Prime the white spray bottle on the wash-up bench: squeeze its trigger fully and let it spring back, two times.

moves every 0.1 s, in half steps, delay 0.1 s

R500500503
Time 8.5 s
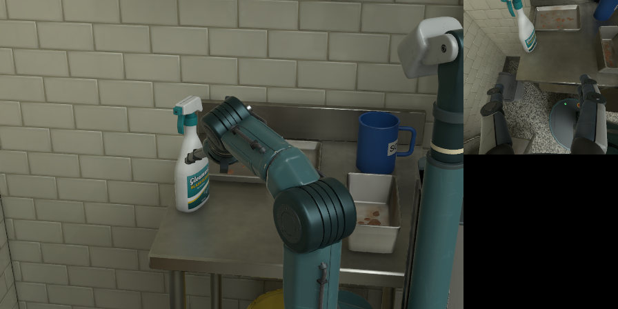C527 R497667564495568573600507500106t500437622i510562623m490562623e530641475

R498498514499496498500
R492494530497490492500
R487490551498482487500
R482486572497474482500
R483484586499470481500e447506570
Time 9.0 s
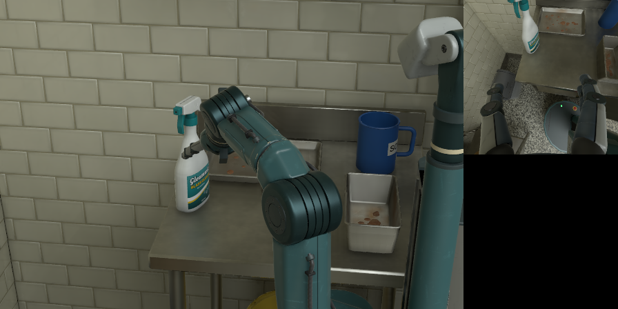C527 R495665571493570571599500510106t500437622i510562623m490562623e526641481

R485486589500468483500e449508576
R488488587501466484500
R490488583500466486500
R494488581501466487500
R494490581503464488500
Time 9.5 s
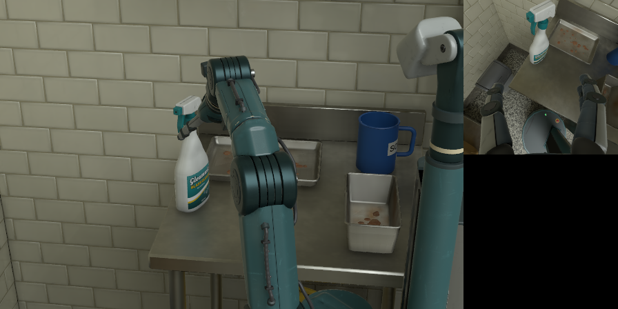C527 R491662592484572567592486536106t500437622i510562623m490562623e514644503

R497494578505464489500
R499494574506464491500
R498494570507464493500
R499496567505464494500
R501498563507464495500
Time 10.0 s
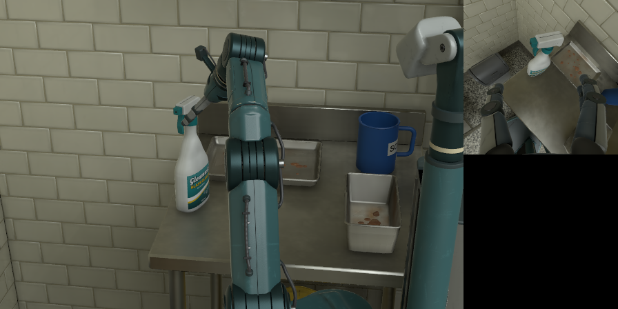C527 R489660614469572561571475566106t500437622i510562623m490562623e510650529

R500500559507464495500
R502500550507466495500
R503502542508472497500
R502502530506478498500
R501500519504484499500
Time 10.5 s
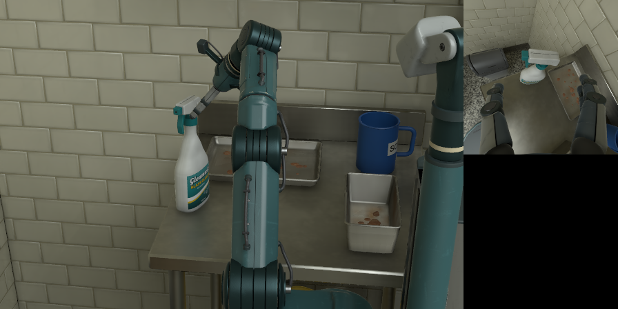C527 R489661628455571554547468582106t500437622i510562623m490562623e512655550

R501500512503490500500
hold
hold
R500500497500500500500
hold
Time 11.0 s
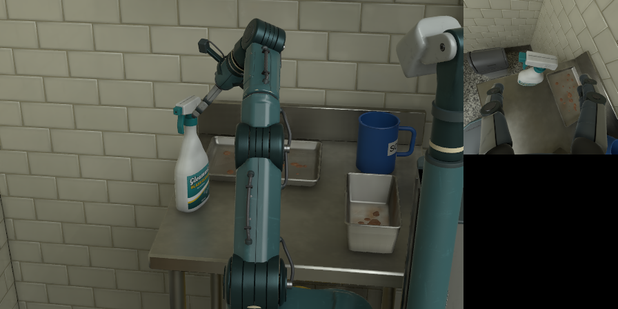C527 R489661630452570552542466584106t500437622i510562623m490562623e514656555

hold
R503498498
hold
hold
R500502500
R490514510
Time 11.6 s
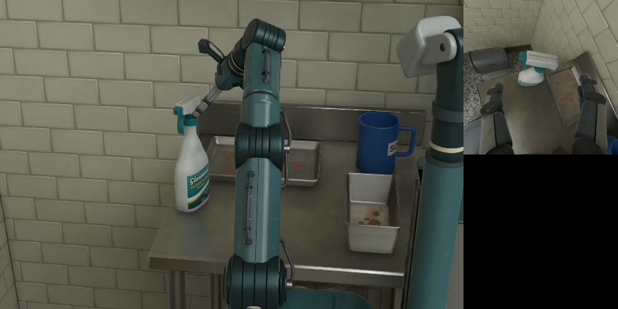C527 R489661630452571552542466584106t500437622i510562623m490562623e514656555

R480528520t500501500
R471540528t500504502i500497501m500497501
R466546532t500503500i500497500m500497500
R469544532t500505502i500496502m500496502e483528522
R472540530t500512503i500491503m500491503
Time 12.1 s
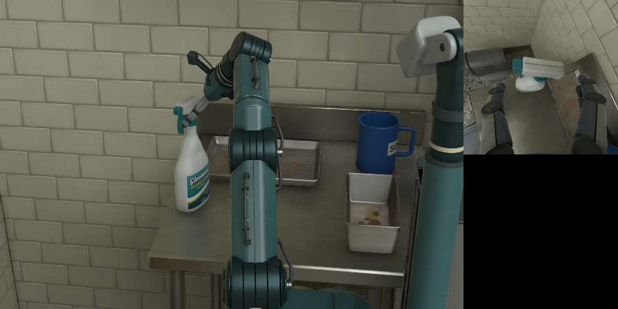C527 R482670636452571552542467585105t500440623i510560624m490560624e511659557

R479530522t500502499i500498499m500498499
R488520514t500504501i500496501m500496501
R495510506t500495497i500504497m500504497
R498504504t500500498i500499498m500499498
R500502503i500499498m500499498
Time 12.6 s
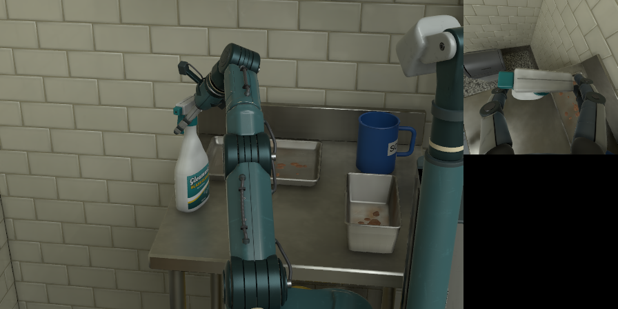C527 R477677641452571552542466585097t500444624i510556624m490556624e508664561

R500502500t500504499i500497499m500497499
Rt500503500i500498500m500498500
Rt500511502i500491502m500491502
R502498499t500501501i500497501m500497501
Rt500507501i500493501m500493501
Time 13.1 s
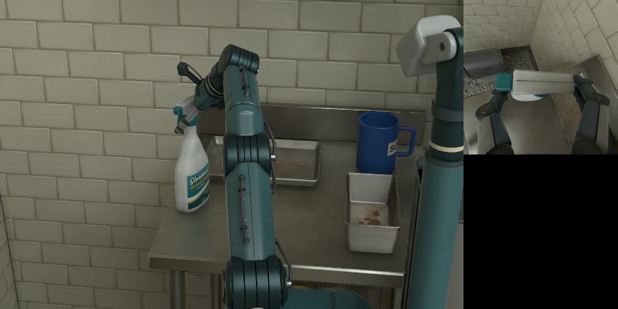C527 R477677642452571552542466584085t500450623i510550624m490550624e508664561

Rt500517501i500486501m500487501
R500500500t500526499i500480500m500480500
Rt500524499m500482500
R502500499t500525497i500478499m500479499
R502498499502500499500t500524497i500478499m500479499
R502498499504500499500t500525497i500478499m500479499
